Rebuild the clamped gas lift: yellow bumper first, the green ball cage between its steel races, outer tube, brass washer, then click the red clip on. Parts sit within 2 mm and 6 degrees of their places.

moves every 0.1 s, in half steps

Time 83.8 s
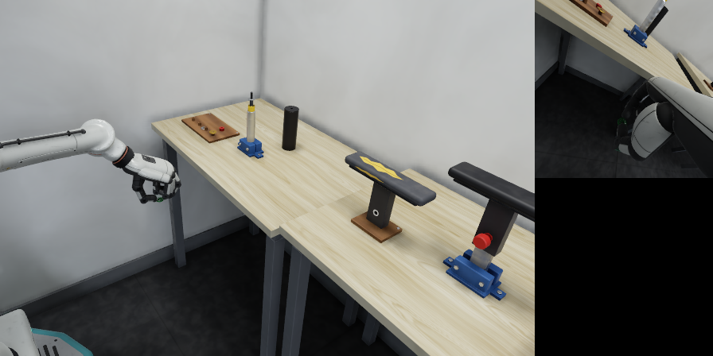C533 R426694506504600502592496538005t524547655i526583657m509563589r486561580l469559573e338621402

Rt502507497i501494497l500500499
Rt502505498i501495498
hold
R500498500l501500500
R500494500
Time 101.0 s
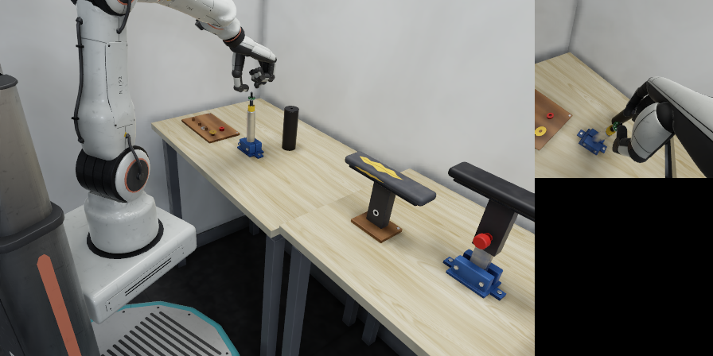C533 R493621560503600503575496565011t524543655i525590656m509562605r486557593l470556584e430531441

R458512533
R443532544
R434546549
R433552552
R435556551
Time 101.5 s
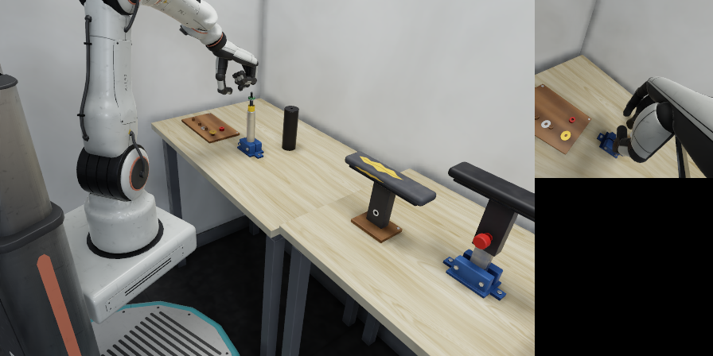C533 R479629572503600502576496565011t524543655i525590656m509562605r486557593l470556584e430533451

R436560549
R437562546
R439562546
R442564547
R443568544
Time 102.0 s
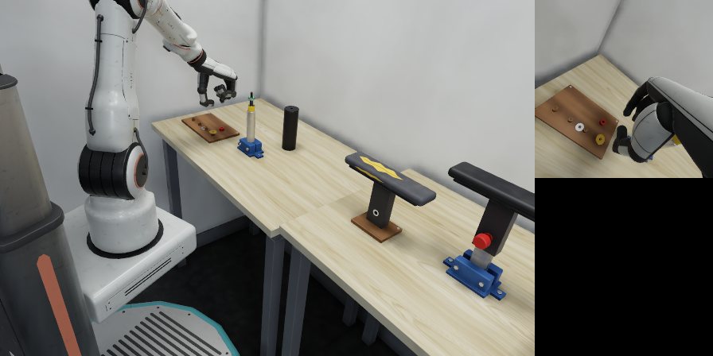C533 R462646586503600502576496565011t524543655i525590656m509562605r486557593l470556584e429538466

R444570542
R449572538
R463562527
R476550516
R488532508
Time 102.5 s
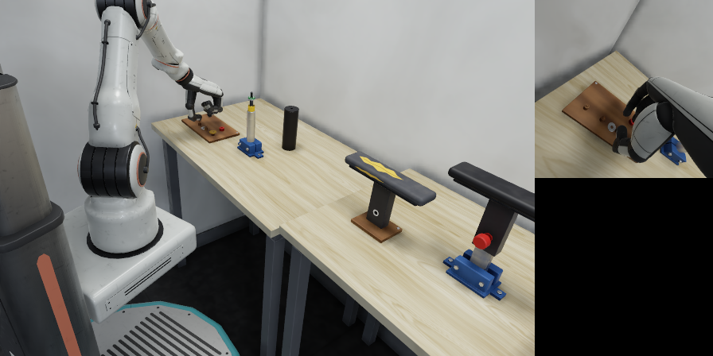C533 R450664595503600502576496565011t524543655i525590656m509562605r486557593l470556584e425546481

R494518502
R499506498
hold
hold
hold
hold
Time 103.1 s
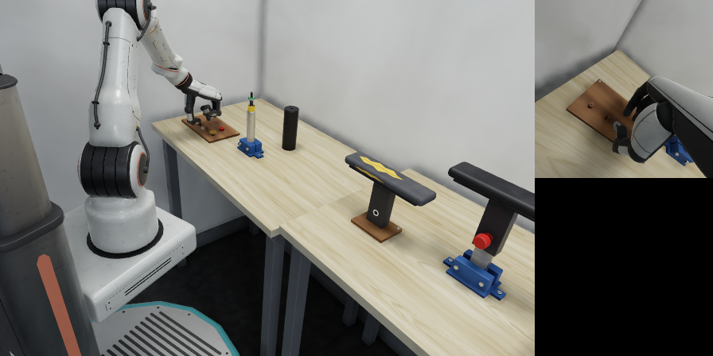C533 R450667596503600503575496565011t524543655i525590656m509562605r486557593l470556584e425547482

hold
R501496497
hold
hold
R501510497
R501522497
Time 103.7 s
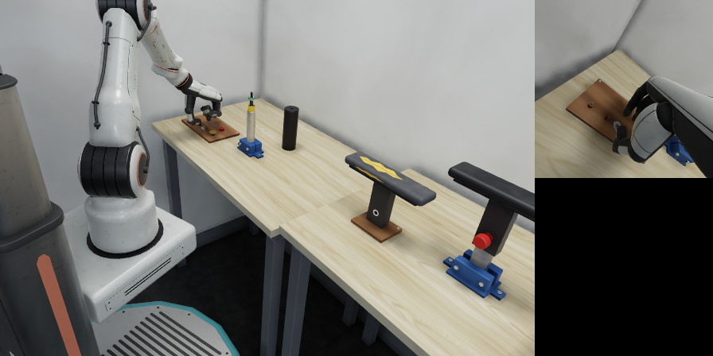C533 R450669596503600503575496565011t524543655i525590656m509562605r486557593l470556584e425548482

R501526497
R499518498
R499512498
R499508498
R501506497
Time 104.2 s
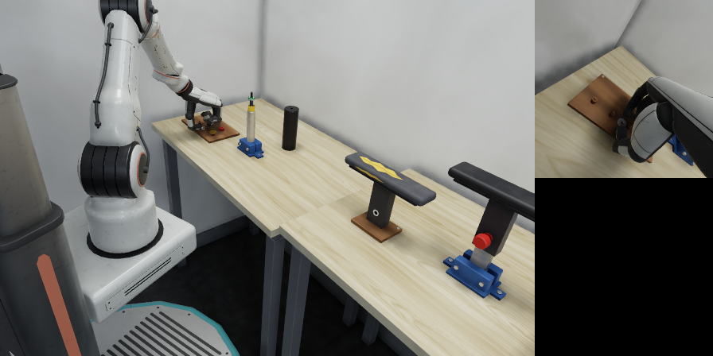C533 R450673596503600503575496566011t524543655i525590656m509562605r486557593l470556584e425549485

hold
R501500497
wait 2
Rt500503500i500498500
Rt500505500i500495500
hold
Rt500503500i500495500
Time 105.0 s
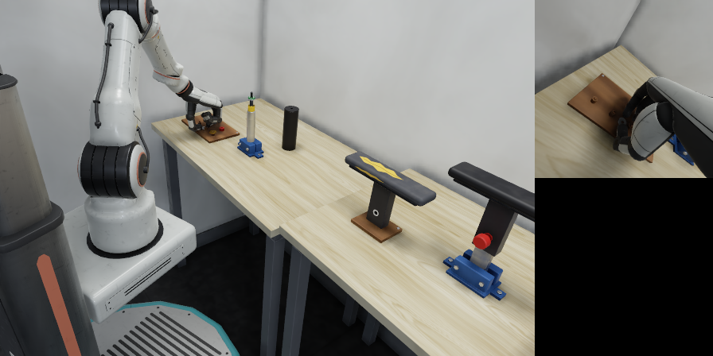C533 R450674596503600503575496565005t524547654i525586656m509561605r486557593l470556584e425550485

Rt500502500i500495500
Rt500502500i500495500
R499500498t500499499i500499499
Rt501502498i501497498m500500497r500500497l500500498
Rt501505497i501495497m500499495r500500496l501500496
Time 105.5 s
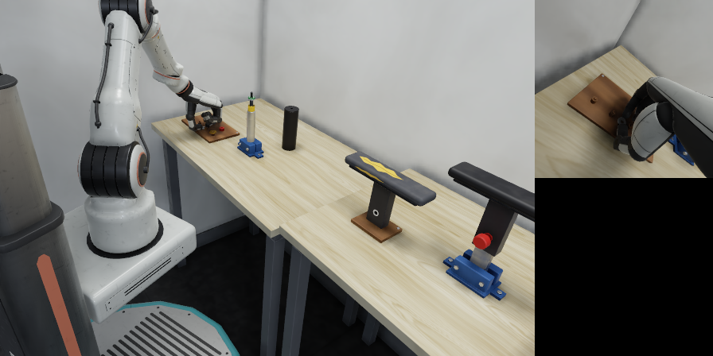C533 R450674596503600503576496565004t524547654i525584656m509562604r486557593l470556584e425550485

Rr500500496
Rt501507498i501493498m500500495r500500496l501501496
Rm500500495r500501496l501501496
Rm500500496r500501496
Ri501493497m500500496r500501496l500501497
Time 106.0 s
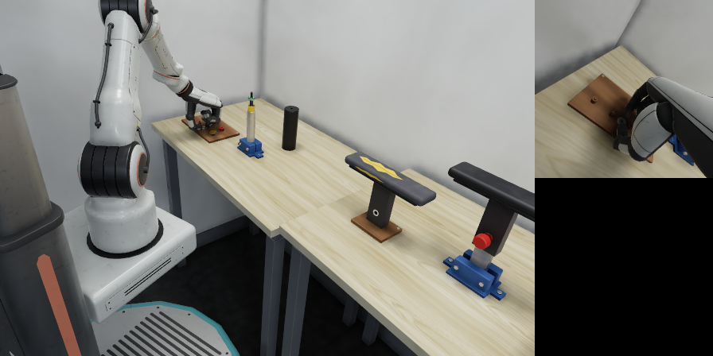C533 R450674596503600503575496565004t524547655i525584657m509561596r486558586l470557577e425550485

Rm500500496r500501496l500501497
R501496497t501508496m500501496r500501496l500501497
R501492497t501509496i502491496l500501497
R499484498t501508497i502492496m500502498r499502498l500501498
R501470497t500505498i501495497m500502498l500501499
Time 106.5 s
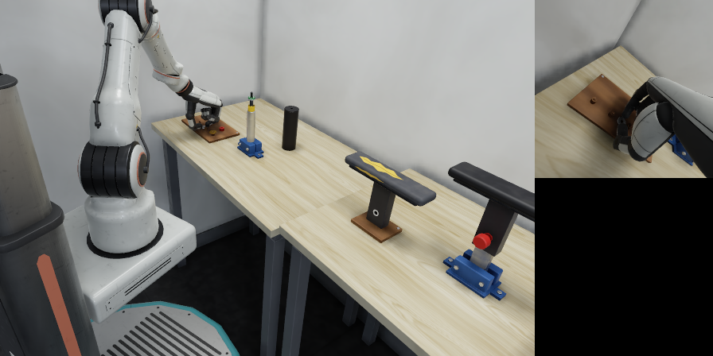C533 R450672596503600503575496565004t525548654i526584657m509562591r486559580l469559573e425549484

R504456494t500504498r499502499
R513444489
R521432482
R535422472i501496498
R544418462
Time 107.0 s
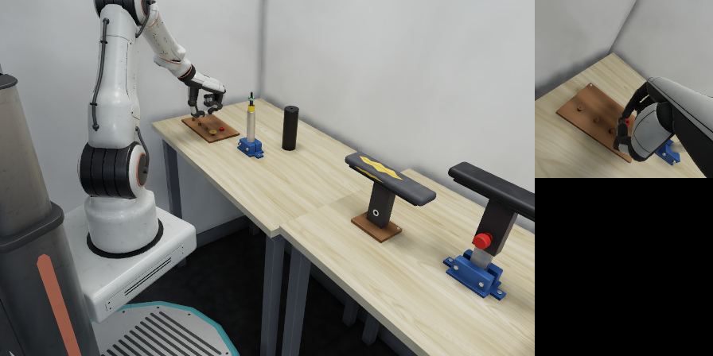C533 R454657592503600503575495565005t524547655i526584657m509564589r485561580l469559572e427543475

R552420455t501506498i501495498
R554424454i501494497
R558428453t501507497i501493497
R559430451t501508496i501492496
R563432447t501509496i501491496
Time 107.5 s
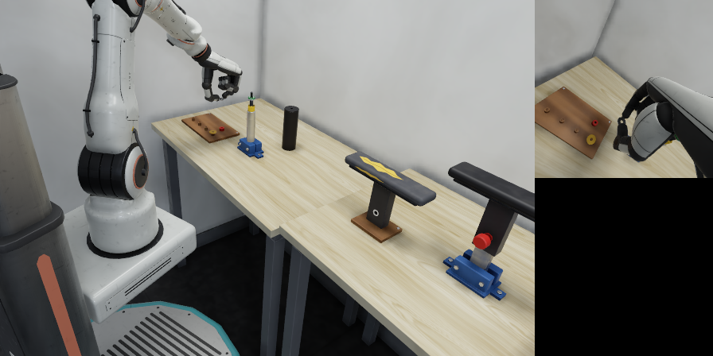C533 R469637580503600503575496566005t524547655i525584657m509564589r485561580l469559572e430535458

R563434447t501510496i502491495
R566436446
R566440446
R568444446
R564452447
